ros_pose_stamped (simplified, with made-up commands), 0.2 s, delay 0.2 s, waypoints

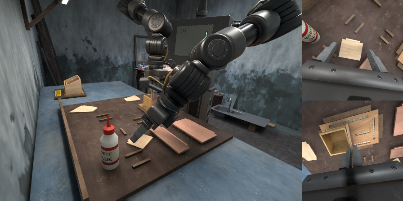R 484 7 98, 0 0 -100, 30 95 0, 5. L 692 126 55, 12 -56 -82, -98 -21 0, 86. Base. Camera 990 380 292, -75 -57 -33, -62 78 5
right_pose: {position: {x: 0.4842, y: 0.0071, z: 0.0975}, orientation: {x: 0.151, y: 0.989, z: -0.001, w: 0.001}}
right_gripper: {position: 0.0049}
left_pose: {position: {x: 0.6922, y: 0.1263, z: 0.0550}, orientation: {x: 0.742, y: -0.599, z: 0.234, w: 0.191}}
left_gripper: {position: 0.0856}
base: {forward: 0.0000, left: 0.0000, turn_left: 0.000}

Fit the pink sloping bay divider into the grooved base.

right_pose: {position: {x: 0.4846, y: 0.0072, z: 0.0955}, orientation: {x: 0.151, y: 0.989, z: -0.002, w: -0.003}}
right_gripper: {position: 0.0000}
left_pose: {position: {x: 0.6955, y: 0.1116, z: 0.0327}, orientation: {x: 0.741, y: -0.600, z: 0.236, w: 0.188}}
base: {forward: 0.0002, left: 0.0000, turn_left: 0.001}
